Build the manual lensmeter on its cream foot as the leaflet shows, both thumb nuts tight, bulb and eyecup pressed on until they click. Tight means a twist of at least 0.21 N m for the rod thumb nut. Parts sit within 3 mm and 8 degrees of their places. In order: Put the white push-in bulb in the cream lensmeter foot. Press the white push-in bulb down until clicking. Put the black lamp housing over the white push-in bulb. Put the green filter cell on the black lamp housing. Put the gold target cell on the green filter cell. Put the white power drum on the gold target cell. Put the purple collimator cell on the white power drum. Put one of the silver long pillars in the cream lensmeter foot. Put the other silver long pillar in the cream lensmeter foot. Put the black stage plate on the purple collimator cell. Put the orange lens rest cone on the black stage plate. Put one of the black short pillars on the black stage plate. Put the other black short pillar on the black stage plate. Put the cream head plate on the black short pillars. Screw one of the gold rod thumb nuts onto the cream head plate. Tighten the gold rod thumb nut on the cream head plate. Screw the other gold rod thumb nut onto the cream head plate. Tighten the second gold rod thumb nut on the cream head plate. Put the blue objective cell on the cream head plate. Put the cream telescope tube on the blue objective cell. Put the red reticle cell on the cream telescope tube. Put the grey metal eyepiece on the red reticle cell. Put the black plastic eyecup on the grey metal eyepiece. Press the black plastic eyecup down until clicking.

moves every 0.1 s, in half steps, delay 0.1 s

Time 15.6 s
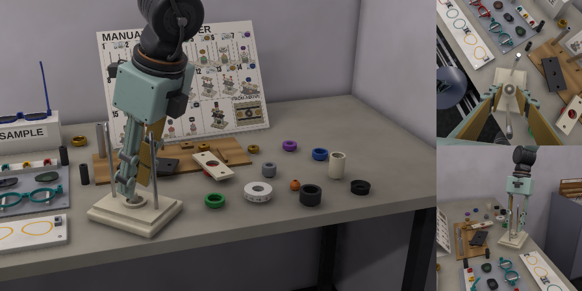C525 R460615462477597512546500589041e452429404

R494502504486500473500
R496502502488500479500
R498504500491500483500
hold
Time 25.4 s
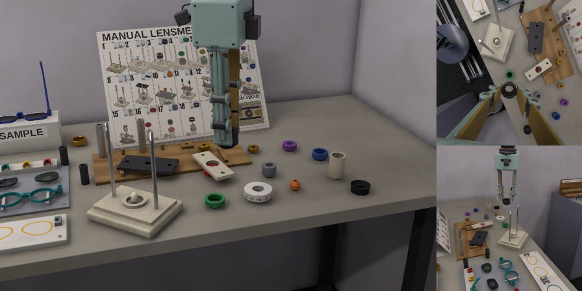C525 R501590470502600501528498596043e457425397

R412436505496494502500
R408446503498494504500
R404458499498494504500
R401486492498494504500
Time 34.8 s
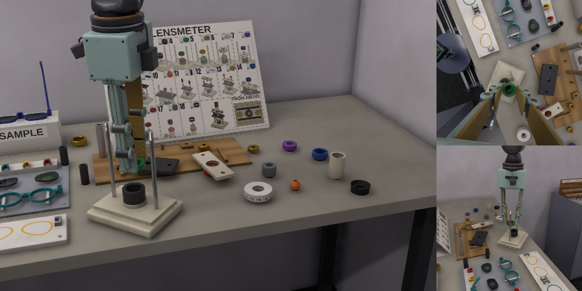C525 R458606466502600501522498598040e435422404

R501528490
hold
hold
hold
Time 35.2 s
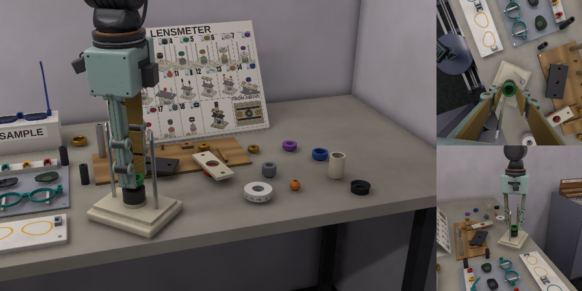C525 R458610463500600500522500598040e437425407

R500506500
R500510500
R500512500
R500510500
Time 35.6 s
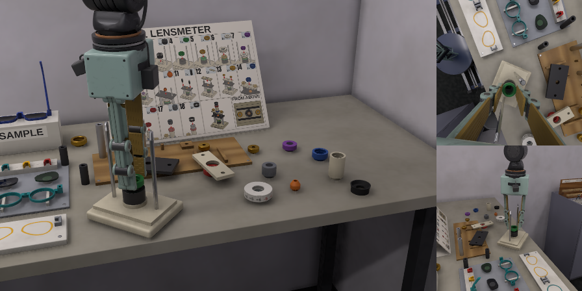C525 R458612464500600500522500598040e437425407

R500512500
R500512500
hold
hold
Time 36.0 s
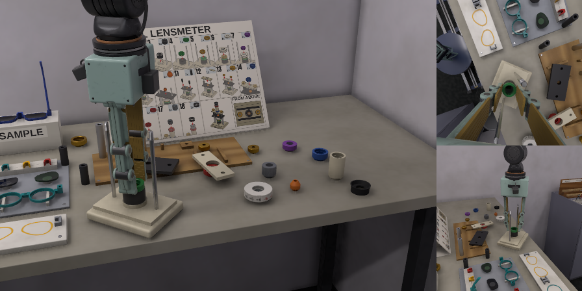C525 R458614464500600500522500598040e437427409

R500504500500500500517
hold
hold
hold
hold
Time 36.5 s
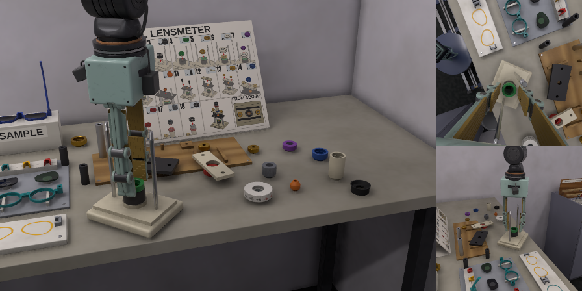C525 R458614464500600500522500598058e437427409

hold
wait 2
R500470500500494500500
R500438502500488500500
R499406510502474500500
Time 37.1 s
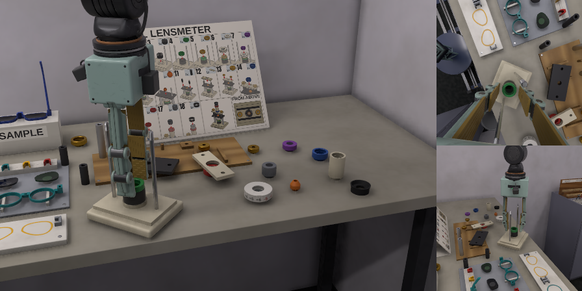C525 R459613464500600500520500598058e437426408

R498398522500458500500
R493398539500442500500
R488408553498432502500
R479432568498428502500
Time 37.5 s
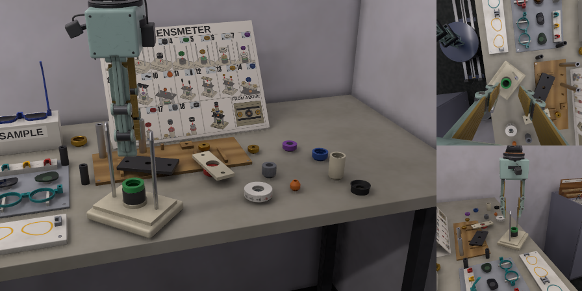C525 R458592468501600501492499600058e432416397

R472452576500426502500
R462474581502424502500
R456488584502424502500
R450504586502424502500
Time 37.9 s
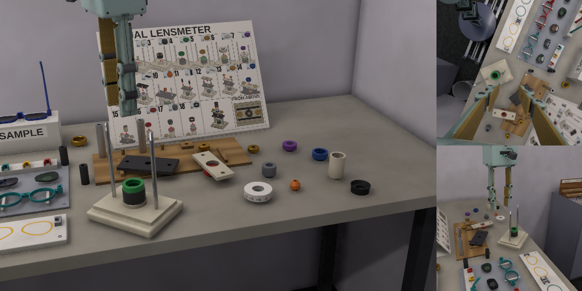C525 R452580483499600501442499582058e427416399

R445516589504424502500
R441524591506424504500
R439532589506424504500
R439540589506426504500
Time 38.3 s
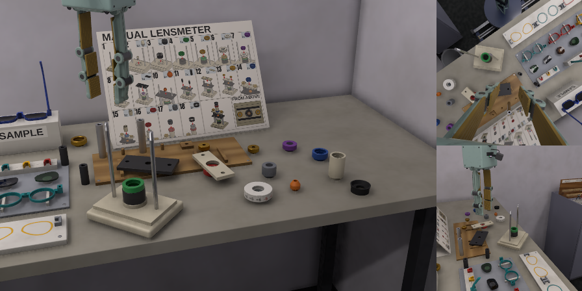C525 R441582501498600500408498539058e422424411

R439546587506426504500
R439550587508426503500
R438554585508424503500
R442558583510424503500
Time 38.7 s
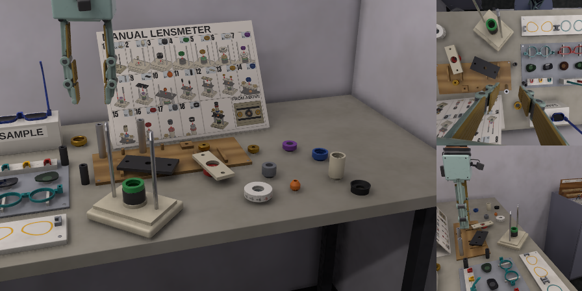C525 R428591519496600500401496485058e417437424

R446562580510426503500
R450564574510426503500
R455566570510426503500
R465572561510426503500
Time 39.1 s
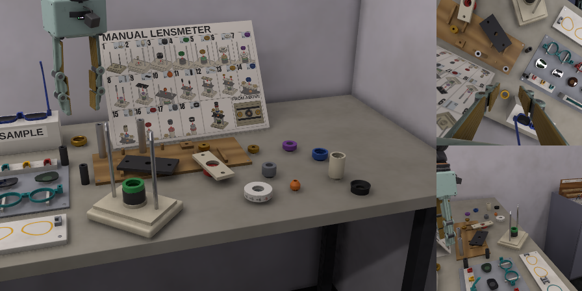C525 R417603535494600500424495435058e412453437

R474572550512430505500
R485566533510442505500
R495556518508458503500
R499534508508478501500
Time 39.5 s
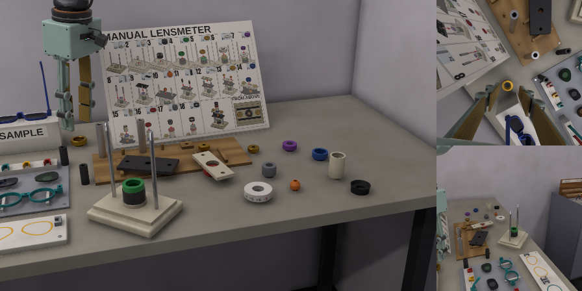C525 R411617546491600500464497407058e410469446

R500512502
hold
hold
R502502500500500500500
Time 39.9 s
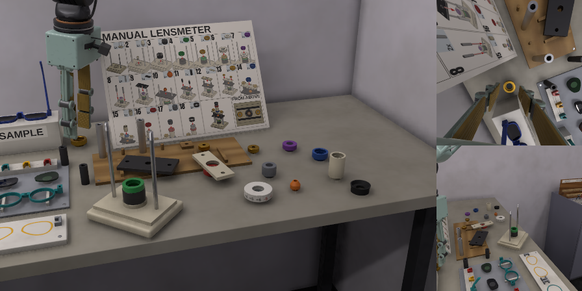C525 R410621546490599503474500403058e410470447

hold
R500508500
R498520500
R498526500
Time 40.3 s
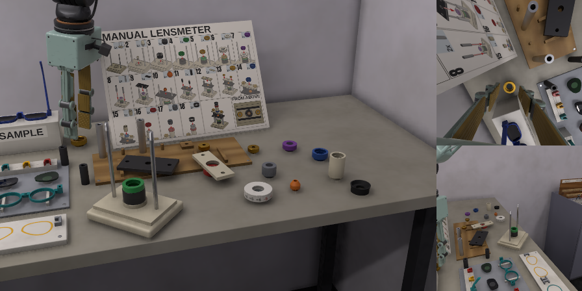C525 R411622546490599503474500403058e410471447

R500526500
R500518500
hold
hold
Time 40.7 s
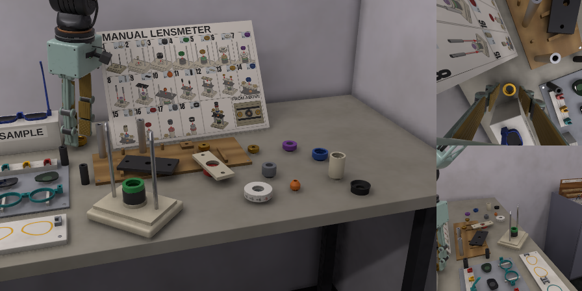C525 R410627547490599503474500403058e410474449

hold
hold
R500500500500500500460
R500500500500500500460
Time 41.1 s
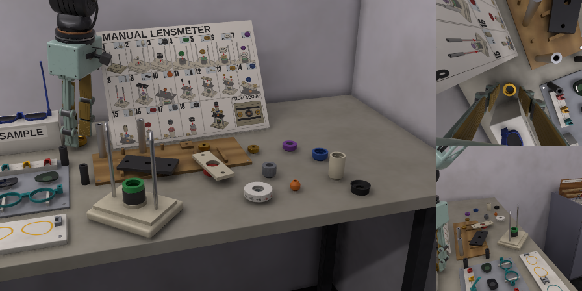C525 R410627547490599503474500403058e410474449

R500500500500500500460
R500500500500500500460
R500500500500500500490
R500500500500500500490
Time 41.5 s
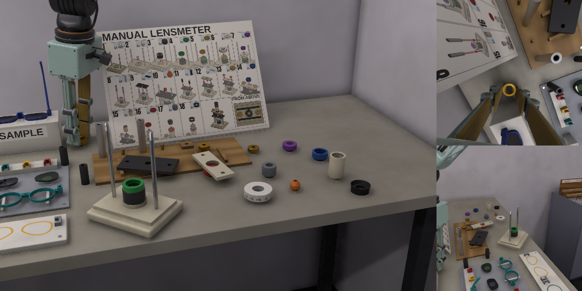C525 R410627547490599503474500403039e410474449

R500500500500500500490
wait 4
R502472496
R503440490
R512412469
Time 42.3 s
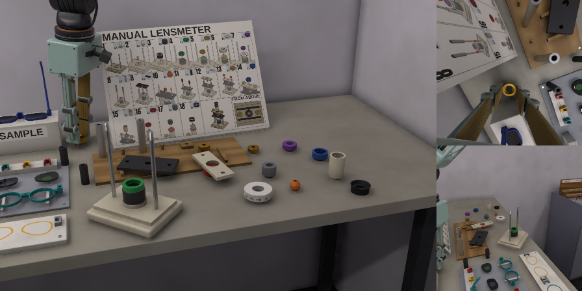C525 R411624546490599503474500403038e410472448

R522410450
R537418429
R546428422496498502500
R556442417
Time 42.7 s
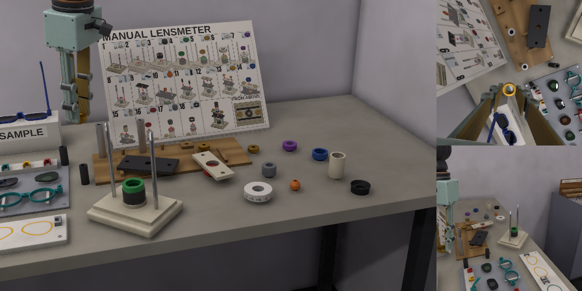C525 R416606535490599505474502403038e412454438

R566450419494498500500
R572458418
R578466420496498500500
R580474420
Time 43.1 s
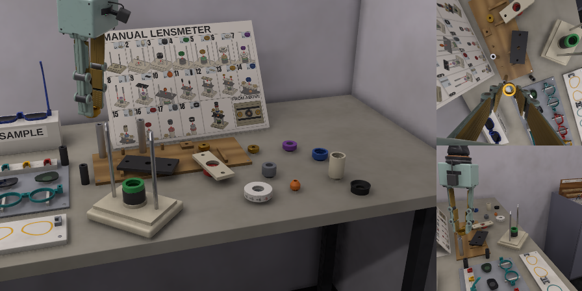C525 R430596518489599505475502403038e420439425

R582478419496498498500
R582484419496498498500
R582490417
R577500412496498498500
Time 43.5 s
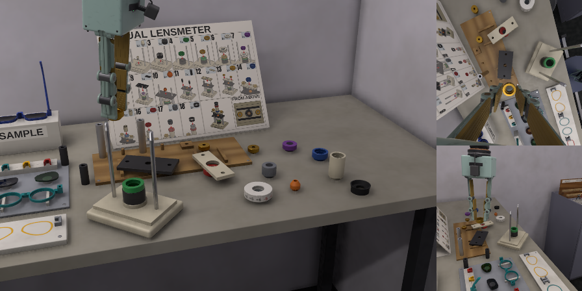C525 R447592501489599504476502403038e429430414

R567508409
R552518400496498498500
R538528397
R516542398496498498500
